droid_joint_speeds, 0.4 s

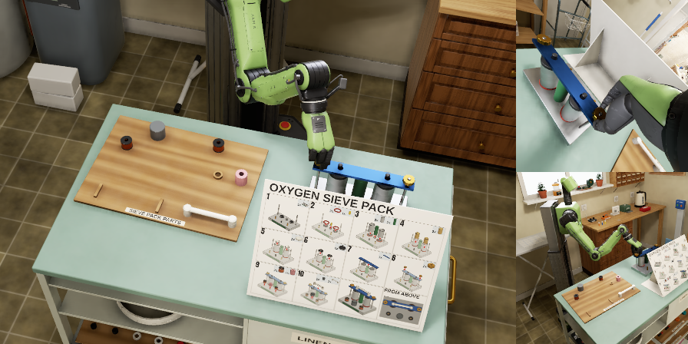R joints 33 14 106 -105 20, 585 -270 150, 0 0 -100, 91 -41 0, 12, tips 15 27 125, 15 65 125, 6 44 65, -10 42 57. Torso joints 706. Base. Camera 1391 -1108 1500, -49 39 -78, 58 81 4

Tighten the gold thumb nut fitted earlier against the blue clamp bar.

[0.00, 0.00, 0.00, 0.00, 0.00, 0.82, -0.005, -0.055, 0.013, -0.002, 0.053, 0.015, 0.000, 0.001, 0.005, 0.000, 0.000, 0.005, 0.000, 0.000, 0.000, 0.000]
